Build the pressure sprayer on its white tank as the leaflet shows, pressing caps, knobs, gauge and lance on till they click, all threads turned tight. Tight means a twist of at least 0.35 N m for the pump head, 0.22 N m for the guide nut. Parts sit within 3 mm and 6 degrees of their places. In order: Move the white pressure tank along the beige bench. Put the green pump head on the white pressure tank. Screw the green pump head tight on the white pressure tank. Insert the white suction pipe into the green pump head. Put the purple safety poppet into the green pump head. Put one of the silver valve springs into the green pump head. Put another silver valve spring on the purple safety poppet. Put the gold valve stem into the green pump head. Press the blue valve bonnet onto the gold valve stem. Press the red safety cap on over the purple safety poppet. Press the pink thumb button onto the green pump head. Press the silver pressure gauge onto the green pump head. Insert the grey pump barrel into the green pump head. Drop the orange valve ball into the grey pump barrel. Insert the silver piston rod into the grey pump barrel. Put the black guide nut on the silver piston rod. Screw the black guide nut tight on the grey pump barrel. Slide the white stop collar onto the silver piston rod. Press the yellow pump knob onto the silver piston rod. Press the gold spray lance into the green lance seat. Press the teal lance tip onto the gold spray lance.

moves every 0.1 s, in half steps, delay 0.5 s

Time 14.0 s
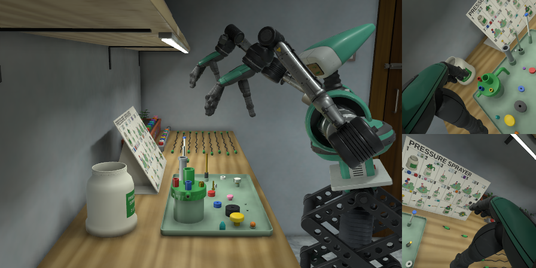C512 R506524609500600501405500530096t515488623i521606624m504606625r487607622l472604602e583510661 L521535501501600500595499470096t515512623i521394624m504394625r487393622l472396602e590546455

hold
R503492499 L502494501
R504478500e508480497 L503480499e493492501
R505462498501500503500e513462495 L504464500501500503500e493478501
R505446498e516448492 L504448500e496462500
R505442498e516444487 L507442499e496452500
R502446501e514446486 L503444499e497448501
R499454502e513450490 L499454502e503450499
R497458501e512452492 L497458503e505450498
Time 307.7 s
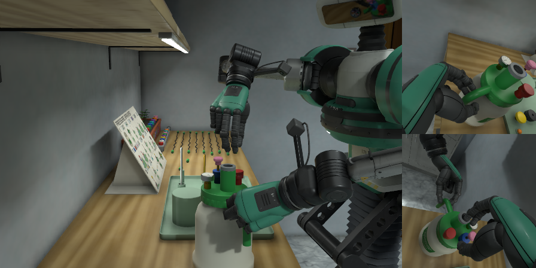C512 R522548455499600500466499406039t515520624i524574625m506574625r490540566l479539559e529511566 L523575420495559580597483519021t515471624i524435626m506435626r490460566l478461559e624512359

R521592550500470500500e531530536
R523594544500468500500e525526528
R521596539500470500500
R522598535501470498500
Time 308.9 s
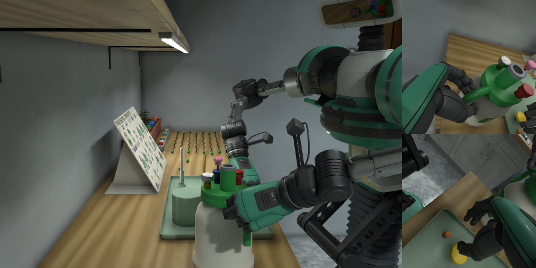C512 R535601484500600500526500403039t515520624i524574625m506574625r490540566l479539559e544532586 L523575420495559580597483519021t515471624i524435626m506435626r490460566l478461559e624512359

R504506502t500505500i500495500m501496500
R508516501498500499500
R512524503i500495500m500496500
R512530503t500504500i500495500m500496500
R510532502m500496500
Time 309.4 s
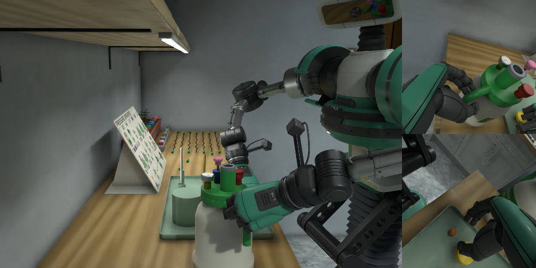C512 R535603484500600500527500404039t515520624i524574625m506574625r490540566l479539559e544533586 L523575420495559580597483519021t515471624i524435626m506435626r490460566l478461559e624512359

R506532500t500503500i500498500m500499500e499506493
R502526501t500501500m500499500
R500518500t500503499i500498499m500498499
Rt500510498i500495499m500495499r500501498l500500498
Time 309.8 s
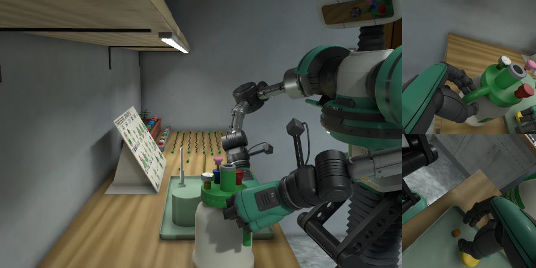C512 R536607484500600500527499404029t515525624i523568625m506569625r490540566l479539559e545534586 L523575420495559580597483519021t515471624i524435626m506435626r490460566l478461559e624512359

Rt500502500i500499500m500499500r499500500l501500500
R500504500t501508498i500498499m500498499r500500499l500500499
Rt500498501i500503501m500502501r500500501l500500501 L500500500
hold
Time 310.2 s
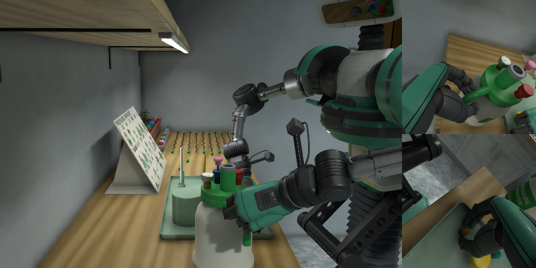C512 R537613485500600500527499404023t515528624i523565625m506566625r490540566l479539559e545536585 L523575420495559580597483519021t515471624i524435626m506435626r490460566l478461559e624512359

R500502500t500503501i500498501m500497501
R499498502t500505500i500496500
R499496502t500506500i500495500m500495500
Rt500506500i500495500m500495500
R500498500t500501500i500497500m500495500
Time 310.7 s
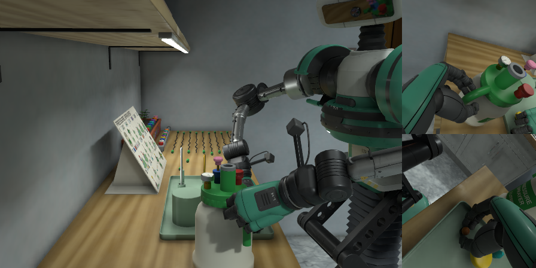C512 R537613485500600500527500404019t515530624i524564625m506564625r490540565l479539559e545536585 L524575420495559580597483519021t515471624i524435626m506435626r490460566l478461559e624512359

Rt500500499i500500499m500495500
Rt500504499i500497499m500499500
Rt501510498i499496499m500499499r500500499l500500499
Ri499495499r500500497l501500497
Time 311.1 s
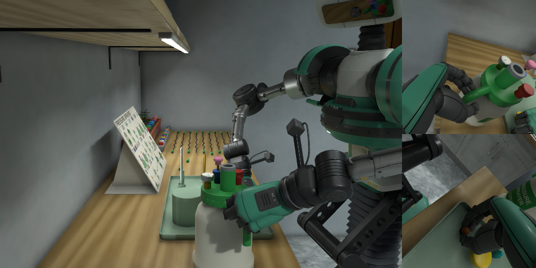C512 R537613485500600500527500404012t515533625i524560626m506560625r490540566l479539559e545536585 L523575420495559580597483519021t515471624i524435626m506435626r490460566l478461559e624512359

Rm500497498
R500498500r500500497l501500497
R500494500r500500497
R501478498l500500498
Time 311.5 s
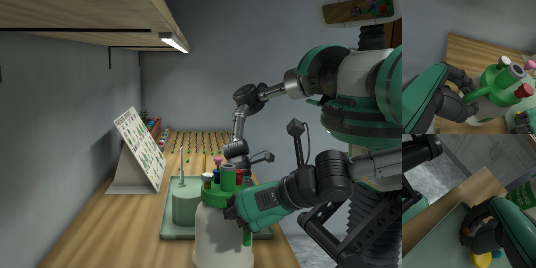C512 R537613485500600499527499404009t515534625i524559626m507557626r490540566l479539559e545536585 L524575420495559580597483519021t515471624i524435626m506435626r490460566l478461559e624512359

R500454494r500501497l500501498
R500430485t501508497i499494498
R500410474500502500500l500501499
R500400463500504500500t501509497r499501498l500501499
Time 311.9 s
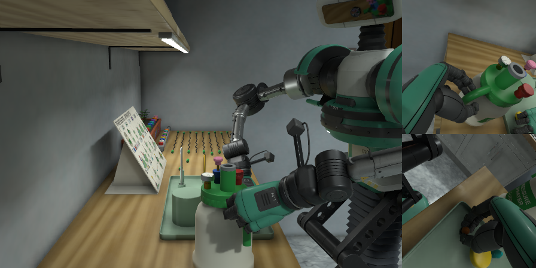C512 R537612485500600499527499404008t515535625i524559626m507557625r490540562l479539556e545536585 L524575420495559580597483519021t515471624i524435626m506435626r490460566l478461559e624512359

R498398458500508500500l500501499e472466478
R493400454500510500500e468462472
R489400452500512500500r500501499l500500499
R486400451500512500500
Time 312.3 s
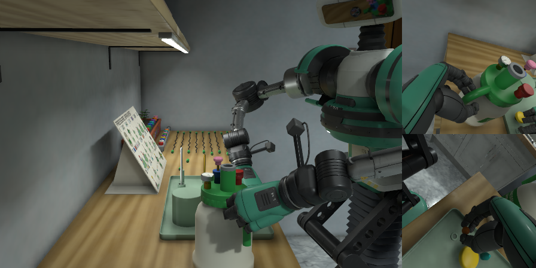C512 R537600482500600499527499404008t515535624i524559626m507557625r490541559l479540554e544532586 L524575420495559580597483519021t515471624i524435626m506435626r490460566l478461559e624512359

R480404449500512500500
R473408446500510500500m499496498
R465412443500510500500t501510497r500501499
R456420439500512500500i499494498l500501499e471460438
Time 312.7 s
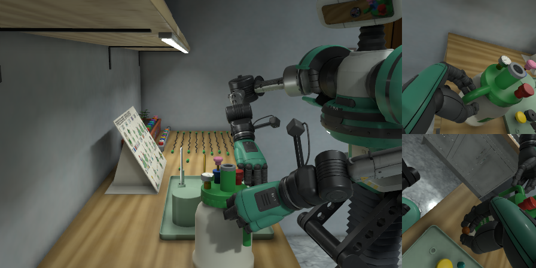C512 R537582474500600499522499402008t515535624i524559626m507557625r490542558l478541552e539526582 L524575420495559580597483519021t515471624i524435626m506435626r490460566l478461559e624512359

R450430432500512500500e472462430
R447444424500512500500e475468423
R443458416500512500500e479478414
R451478424500510500500e486486423
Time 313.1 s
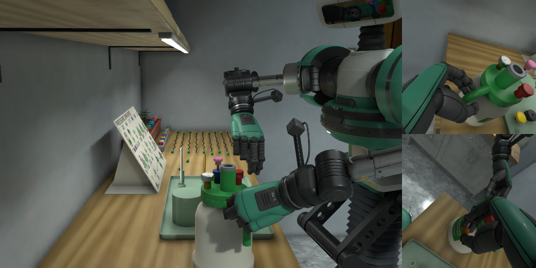C512 R532562464500600500514500401008t515535624i524559626m506557625r490542557l478541552e533520574 L524575420495559580597483519021t515471624i524435626m506435626r490460566l478461559e624512359

R466502445499508502500
R484518470
R494516489
R498510499
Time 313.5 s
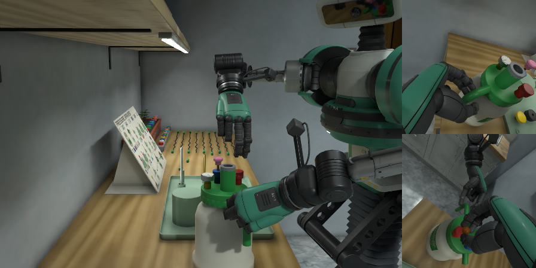C512 R521548447500600500505500400007t515535624i524559626m506556625r490543556l478542551e526511555 L524575420495559580597483519021t515471624i524435626m506435626r490460566l478461559e624512359

R499506502
R502504501
hold
hold
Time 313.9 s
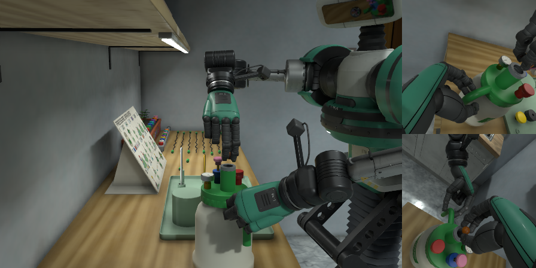C512 R516550439500600501501501400007t515535624i524559626m506556625r490543556l478542551e525512547 L524575420495559580597483519021t515471624i524435626m506435626r490460566l478461559e624512359

hold
R498504504
R497508503
R498508504t502509498i498493498m500498499
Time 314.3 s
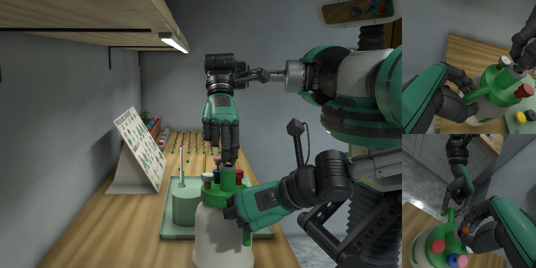C512 R516551439500600500501500400007t515535624i524559626m506556625r490543556l478542551e525512547 L524575420495559580597483519021t515471624i524435626m506435626r490460566l478461559e624512359

hold
R500500500
hold
hold
hold
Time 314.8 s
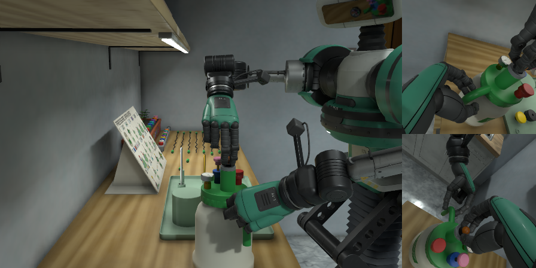C512 R516552440500600500501500400007t515535624i524559626m506556625r490543556l478542551e525512547 L524575420495559580597483519021t515471624i524435626m506435626r490460566l478461559e624512359

hold
Rt502508498i499494498
Rt501503499i500498499m500499500
Rt500499500i500501500m500501500
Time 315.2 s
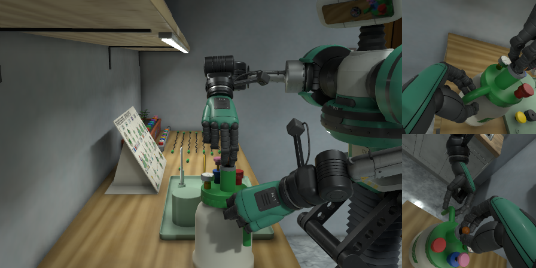C512 R516552440500600500501500400008t515535625i524559626m506556625r490543556l478542551e525513547 L524575420495559580597483519021t515471624i524435626m506435626r490460566l478461559e624512359

Rt500499500i500501500
Rt500498500i500502500m500502500
Rt500498500i500503500m500503500
Rt500495500i499506500m500506500r500499501l500500501
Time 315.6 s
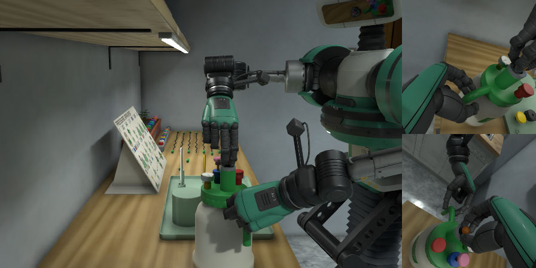C512 R516552440500600500501500400008t515535625i524559626m506556625r490543556l478542551e525513547 L524575420495559580597483519021t515471624i524435626m506435626r490460566l478461559e624512359

Rt500496500r500498503l501498503
Rt500498500i499504500r500497504l501497504
Ri500501500r500499506l500499504
Ri500499500m500501501r500499505l500500503
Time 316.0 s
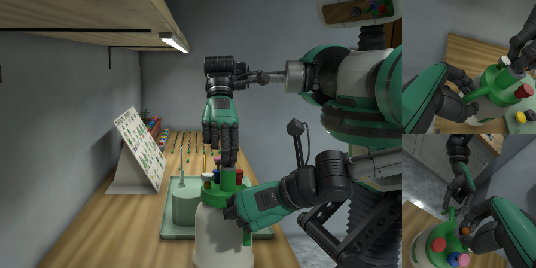C512 R516552440500600500501500400012t515532625i524560626m506558625r490543556l478542551e525513547 L524575420495559580597483519021t515471624i524435626m506435626r490460566l478461559e624512359

R500496500r500500504l500500503
R500492500
R500486500r500500502l501500502
R501480503
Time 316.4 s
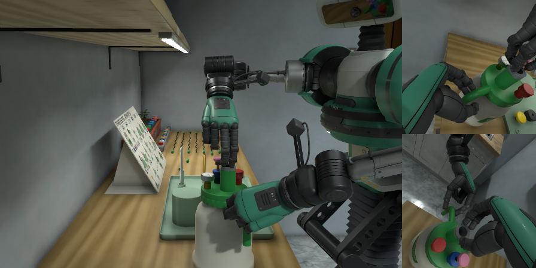C512 R516552440500600500501500400021t514529625i523566626m506564625r490540561l478540555e525513547 L523575420495559580597483519021t515471624i524435626m506435626r490460566l478461559e624512359

R499472517l501500501
R496468537
R488482571498498499500l500499501
R483502599500496500500e517508585
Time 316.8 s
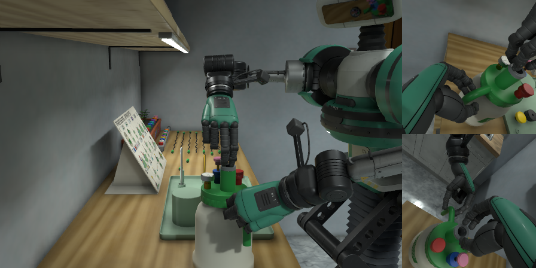C512 R516551440500600500501500400021t514529625i523565626m506564626r490540565l478540558e525513547 L523575420495559580597483519021t515471624i524435626m506435626r490460566l478461559e624512359

R479516615501496498500e526512599
R476522616501496498500e532514595
R475526613
R473526612500496500500
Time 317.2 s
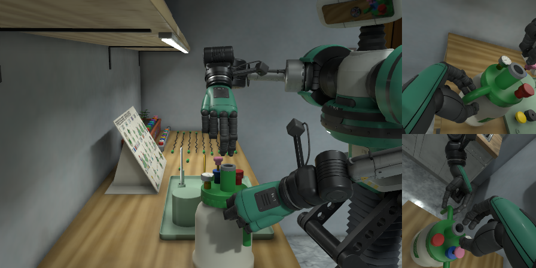C512 R515546447499600500501500400021t515529625i523565626m506564626r490540566l479539559e526511554 L524575420495559580597483519021t515471624i524435626m506435626r490460566l478461559e624512359

R473526612
R472526612503496499500
R470524611503496499500e547502560
R468522610501496498500
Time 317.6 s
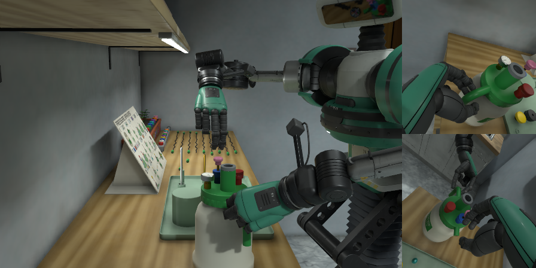C512 R510549467500600499504499400021t515529625i523565626m506564626r490540566l478539560e530513569 L523575420495559580597483519021t515471624i524435626m506435626r490460566l478461559e624512359

R467520612
R465518611500496500500
R465516613
R465516611502496501500
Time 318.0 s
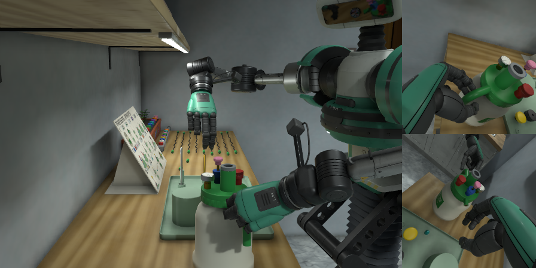C512 R504555492500600500506500400021t515529625i523565626m506564626r490540566l478539560e542517588 L523575420494559580597483519021t515471624i524435626m506435626r490460566l478461559e624512359

R463514610503496499500
R463512610501496498500e520496515
R463510610e516490513
R463510610500498500500
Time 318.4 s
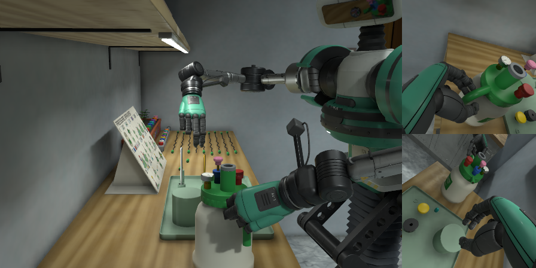C512 R497558515500600499508499400021t515529625i523565626m506564626r490540566l478539560e552518597 L524575420495559580597483519021t515471624i524435626m506435626r490460566l478461559e624512359

R463510610502496501500
R464510609502496501500
R472518584
R483524551
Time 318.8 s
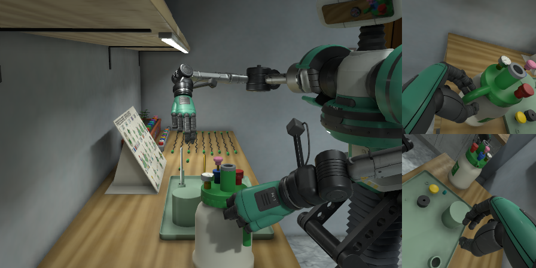C512 R490561535501600499511499401021t515529625i523565626m506564626r490540566l478539560e556518600 L523575420495559580597483519021t515471624i524435626m506435626r490460566l478461559e624512359

R494520521
R498508506
hold
hold
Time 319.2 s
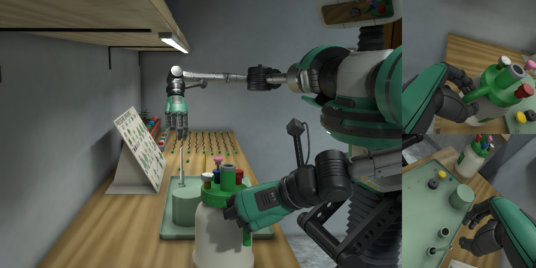C512 R482564559500600499513499401021t515529625i523565626m506564626r490540566l478539560e557518601 L523575420495559580597483519021t515471624i524435626m506435626r490460566l478461559e624512359

hold
hold
R503510499t500504500i500497500m500497500
R505520498t501505499i500498499m500498499
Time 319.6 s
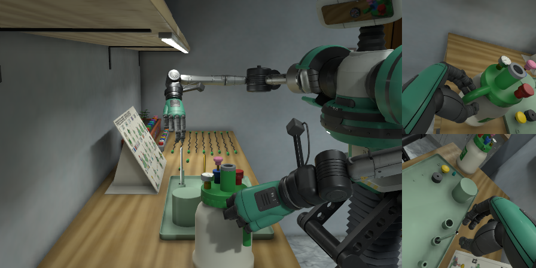C512 R481567561500600500513500401021t515529625i523565626m506564626r490540566l478539560e556518601 L523575420495559580597483519021t515471624i524435626m506435626r490460566l478461559e624512359

R507530499t501510497i500495498m500496498r500500497l501501498
R506534500t500501500i500498500m500499500r500500501l501500500
R504538500r500500501
R502538501l500500501
R502532501
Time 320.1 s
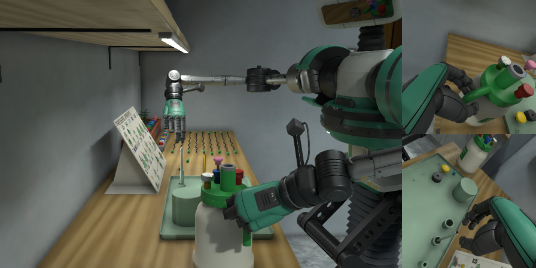C512 R482569561500600500513500401016t515532625i523563625m506562625r490540566l478539560e556519601 L523575420495559580597483519021t515471624i524435626m506435626r490460566l478461559e624512359

R500522500499500502500t500499500
R500510500
hold
hold
